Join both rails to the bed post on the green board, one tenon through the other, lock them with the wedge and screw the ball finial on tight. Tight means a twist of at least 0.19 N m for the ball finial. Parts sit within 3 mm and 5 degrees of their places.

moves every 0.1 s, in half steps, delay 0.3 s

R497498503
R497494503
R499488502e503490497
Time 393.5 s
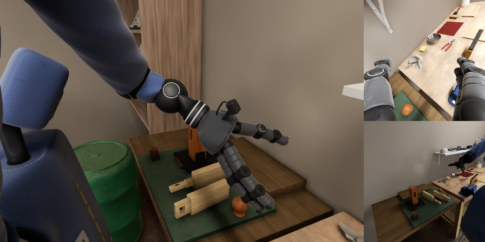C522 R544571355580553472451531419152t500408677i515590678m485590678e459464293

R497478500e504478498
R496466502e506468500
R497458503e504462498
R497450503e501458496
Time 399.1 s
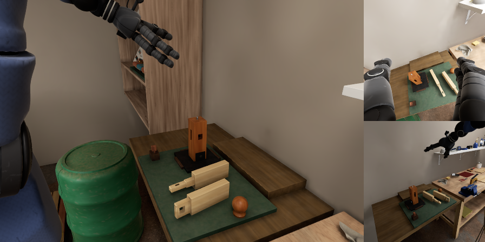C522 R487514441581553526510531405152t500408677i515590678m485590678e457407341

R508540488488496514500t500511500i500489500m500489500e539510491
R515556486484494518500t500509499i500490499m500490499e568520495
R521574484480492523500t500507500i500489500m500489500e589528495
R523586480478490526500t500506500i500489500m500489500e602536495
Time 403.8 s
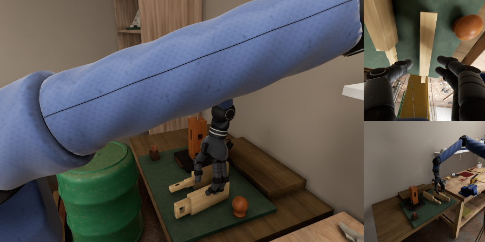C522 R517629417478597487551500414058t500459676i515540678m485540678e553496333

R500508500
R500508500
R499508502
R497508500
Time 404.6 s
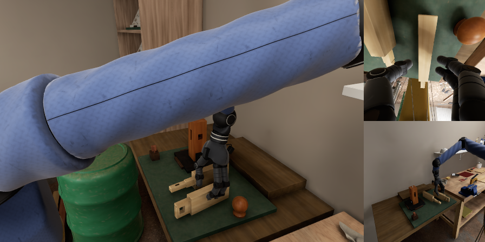C522 R518634418478597487551500414058t500459676i515540678m485540678e554500333

R497508500t500504500i500496500m500496500
R497508500t500505499i500496499m500496499
R497508500t500511498i500491499m500491499
R497508500t500501500i500499500m500499500
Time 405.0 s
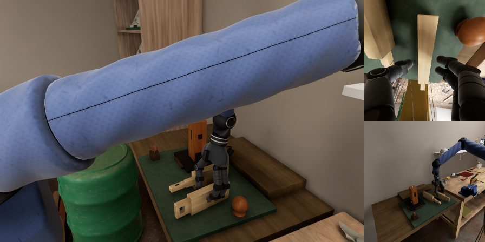C522 R518636418478597487551500414054t500461676i515538678m485538678e555501334

R497508500t500506500i500495500m500495500e508528497
R497508500t500498502i500500501m500500501e509526492
R497508500t500504500i500497500m500497500e505516497
R497508500t500500501i500498501m500498501e503506500
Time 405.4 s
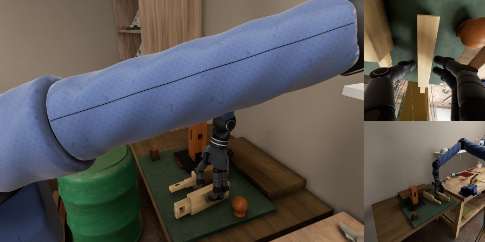C522 R518638418478597487551500414042t500468675i515533677m485533677e555503335

R497506500t500506498i500496499m500496499
Rt500512497i500491498m500491498
Rt500499500i500500501m500500501
R497498500t500495502i500502501m500502501
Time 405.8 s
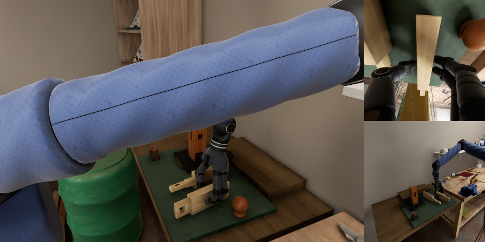C522 R518641418478597487551500414038t500470676i515530678m485530678e556506334

Rt500492502i500504501m500504501
Rt500502501i500495500m500495500
Rt500505500i500495500m500495500
Rt500507500i500495500m500495500
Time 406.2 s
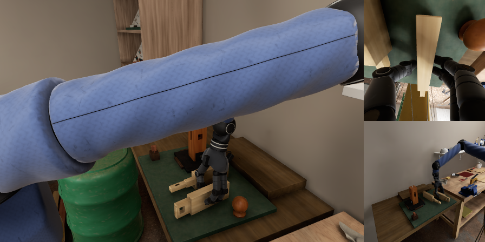C522 R518641418478597487551500414035t500471676i515528678m485528678e556506335

Rt500505500i500495500m500495500
Rt500501500i500499500m500499500
Rt500509497i500493498m500493498
Rt500517493i500486495m500486495
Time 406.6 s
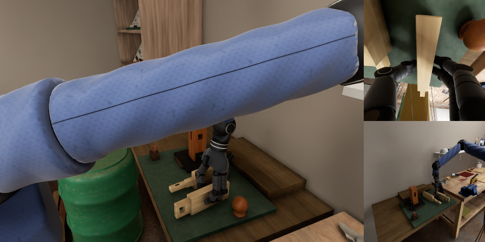C522 R518641418478597487551500414028t500474677i515525678m485525678e556506335

Rt500523490i500482493m500482493
R497494500
R497486500500502500500t500522491i500482494m500482494
R496476502500504500500
R490466505500514500500
R485458511500526500500
R480456517500538500500
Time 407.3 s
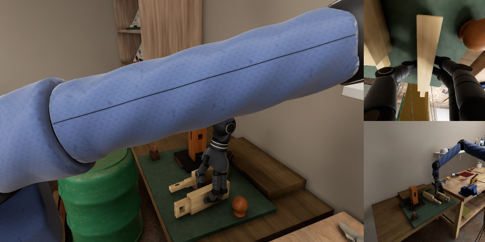C522 R518640418478597487551500414024t500477676i515523678m485523678e556506334

R476458522500546500500
R472458526500554500500e502504473
R470458529500558500500e501504477
R467460529500560500500e501506480
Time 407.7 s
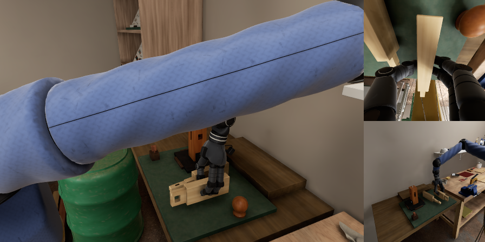C522 R515633420476597492534500406024t500477676i515523678m485523678e556504330

R467462529500560500500e503508479
R468464531500560500500e503508484
R468468531500560500500e502506491
R469472534500560500500e501504498
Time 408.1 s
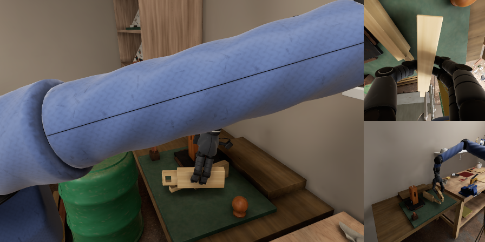C522 R510625426475597501498500400024t500477676i515523678m485523678e556505325

R466474534500558500500e500504506
R466476534500558500500e500502513
R464478535500560500500e500496518
R466480537500560500500e498496530
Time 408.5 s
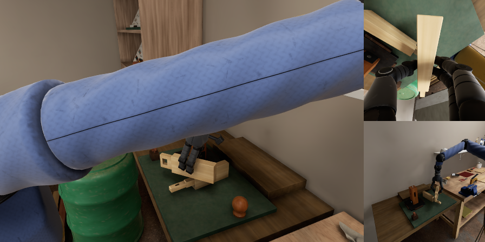C522 R504618433478597511454500411024t500477676i515523678m485523678e556505325

R465482538500560500500e496494539
R465486538501560498500e492492549
R466486539501560498500e489488556
R466488539500560500500e484486568
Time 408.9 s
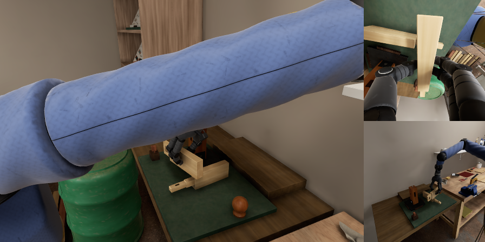C522 R497614442485597521417499444024t500477676i515523678m485523678e556503331

R463492540500560500500e480484575
R465494541501560498500e475480581
R464496543501560498500
R464496543500560500500
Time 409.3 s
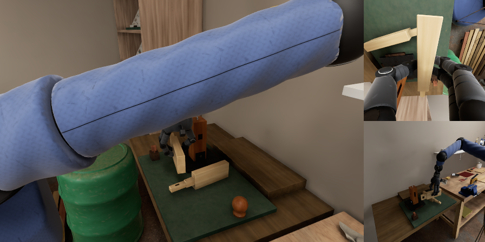C522 R490612451496597525401499486024t500477676i515523678m485523678e553500345

R462498544500560500500
R464500545498560499500e449476599
R464504545500560497500e433450600
R464504545500560497500e425446597
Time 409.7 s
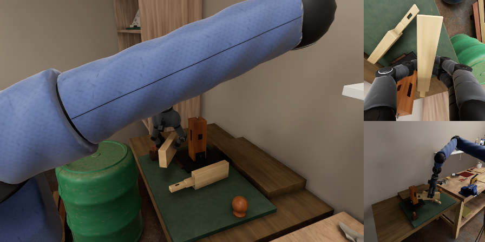C522 R484611460507597525405499531024t500477676i515523678m485523678e546496364

R464504545501558498500e420446587
R469504542500554500500e432468576
R474504536500548500500e448490564
R484504531500538500500e457488547
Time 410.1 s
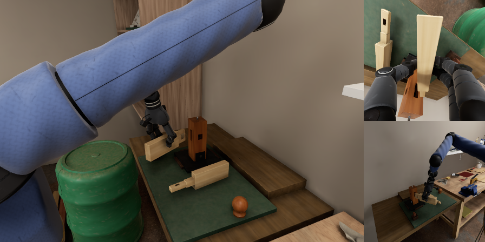C522 R477613470518597518428500570024t500477676i515523678m485523678e532487387

R496504526501526498500e459478533
R504500517501512498500e477484515
R508496509e497498500
R505496504502500501500e505504497
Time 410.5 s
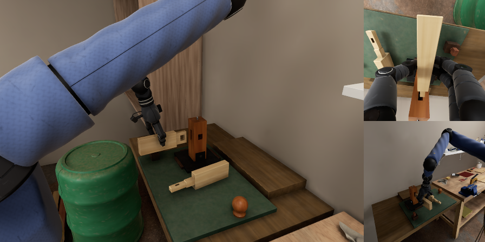C522 R472615478522597510457500590024t500477676i515523678m485523678e519481401

hold
hold
hold
hold
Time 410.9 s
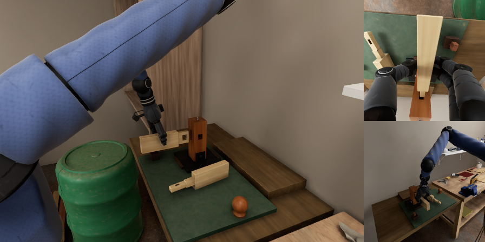C522 R474615481523597510463500593024t500477676i515523678m485523678e516479403

hold
R498494499
R503490497503500500500
R505490497
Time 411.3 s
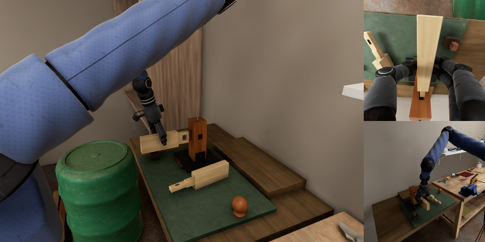C522 R474615481523597510463499593024t500477676i515523678m485523678e516479403

R507492501
R507494504
R506496505
R507496504
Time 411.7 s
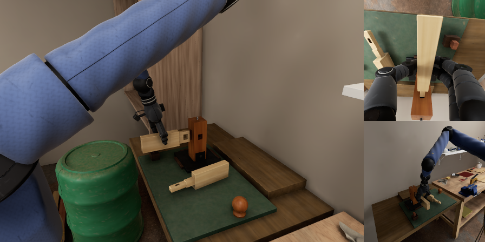C522 R475614480523597511463498593024t500477676i515523678m485523678e517478401

R507496504
R509496505
R513496506i500481493m500481493
R497498500500500500500
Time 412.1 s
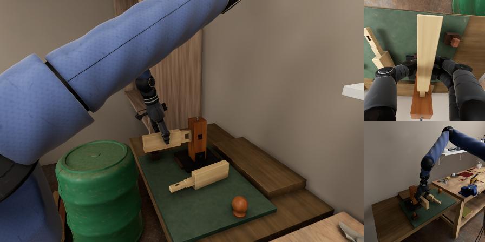C522 R477614481523597511462498593024t500477676i515523678m485523678e518478401

R494496498
R496496499
hold
hold
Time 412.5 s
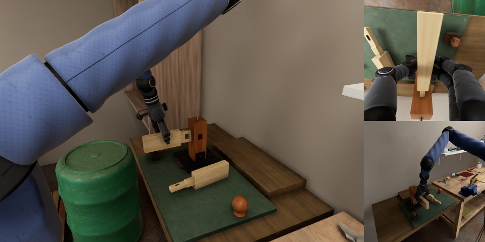C522 R477614481522597511462498593024t500477676i515523678m485523678e519479400

hold
hold
R500496503
R503494505502498501500
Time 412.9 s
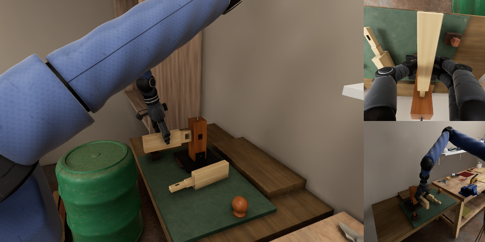C522 R477614481523597511462498593024t500477676i515523678m485523678e519479400

R506494505
R512496505
R515496507
R518496510
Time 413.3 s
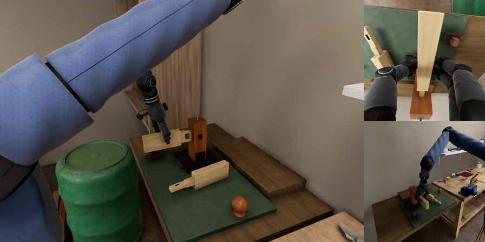C522 R477614482522597512462498592024t500476676i515523678m485523678e519479400

R518496507
R516494506
R516494506
R516494509
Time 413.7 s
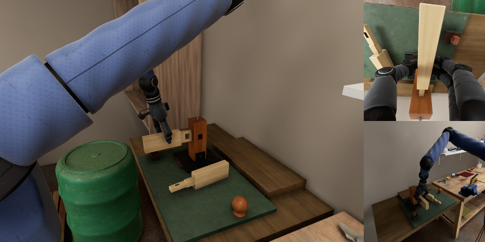C522 R479614483522597512461497592024t500476676i515523678m485523678e520480399

R516494509
R518494507
R516496506
R516496506
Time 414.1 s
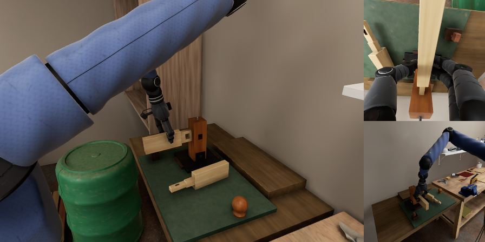C522 R481614483521597512461497592024t500476676i515523678m485522678e521480398

R516494509
R515494507e500498497
R516494506e500496497
R515494507
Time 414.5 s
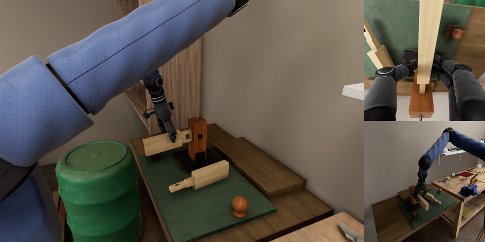C522 R484614484521597512461497592024t500476676i515523678m485523678e522481398

R515494507
R515494507
R516492509
R515492507
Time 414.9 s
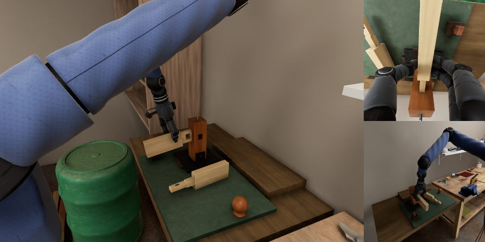C522 R486614485522597512461497592024t500476676i515523678m485523678e522480397

R515494507
R515494507
hold
R507492504
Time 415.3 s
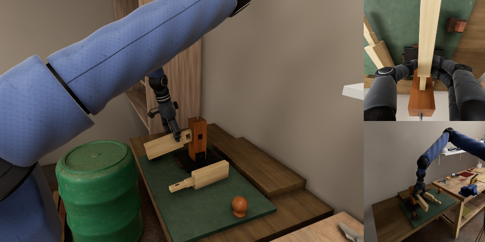C522 R488614486521597512461497592024t500476676i515523678m485523678e523481397

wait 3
R507492501
R510490501
R511490502
R510490503
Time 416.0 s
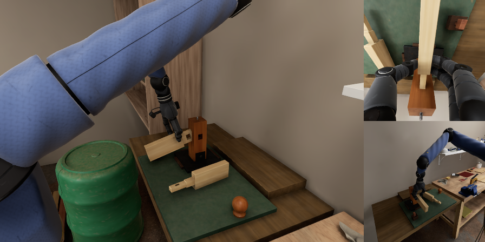C522 R490614487522597512461497592024t500476676i515523678m485523678e523481396

R510492503
hold
hold
hold
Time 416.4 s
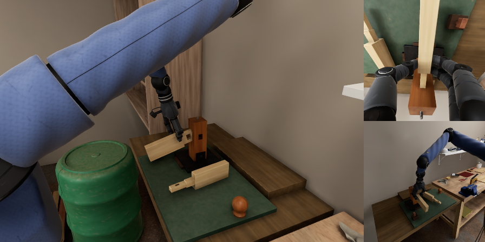C522 R491614487521597512461497592024t500476676i515523678m485523678e524481396

R503492500
R500492500500500500500
R500490500499500504500
R500490500498500506500
R500488500496500507500
R500488500497500510500
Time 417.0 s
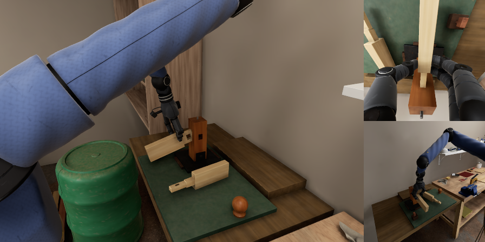C522 R491614487521597512461497592024t500476676i515523678m485523678e524481395

R499488502497500510500
R500488500495502509500
R500488500495502509500
R499490502497500510500
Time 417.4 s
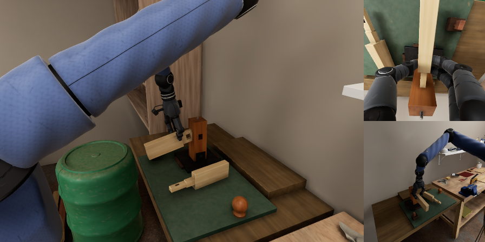C522 R491612486515598510461497592024t500476676i515523678m485523678e526482393

R500492500496500507500
R500492500498500506500e501502498
hold
hold
